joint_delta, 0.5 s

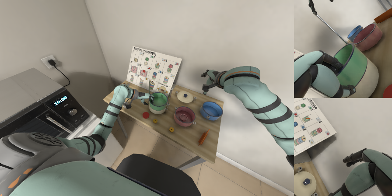R joints 54 41 -35 115 60 -99 78, 535 -111 266, 31 7 -95, 93 20 32, 81, tips 13 -10 103, 18 89 104, 3 90 105. L joints 16 14 3 102 85 -91 -19, 469 156 77, 18 -30 -94, -52 78 -35, 25, tips 13 -20 104, 17 -58 105, 3 -58 105. Torso joints 355. Base. Head 20 47. Camera 84 27 593, 61 23 -75, 34 -94 -1

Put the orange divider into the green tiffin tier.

R482538506547531511447480t500515501i500485501m500485500 L528538491554520470602501t500500500i500500500m500500500 B500500500 E500500
